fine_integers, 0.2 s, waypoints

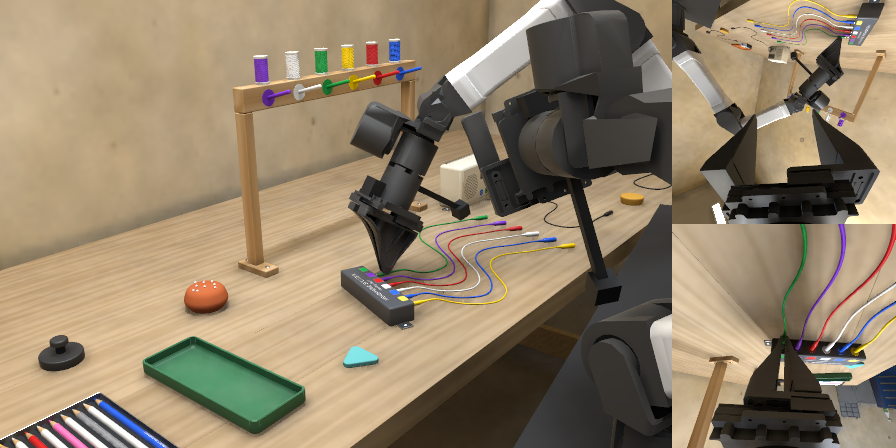R 483 -37 26, 26 43 -86, -84 54 1, 4. L 215 119 230, 51 -83 -23, 76 56 -33, 75. Camera 21 794 428, 52 -79 -33, -84 -54 -4
48263,-3714,2610,-12737,23321,3629,434,21500,11854,22968,6298,17999,-9505,7500

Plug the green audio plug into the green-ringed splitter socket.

48356,-3659,2847,-12711,23277,3625,0,21499,11853,22969,6299,17999,-9507,7500
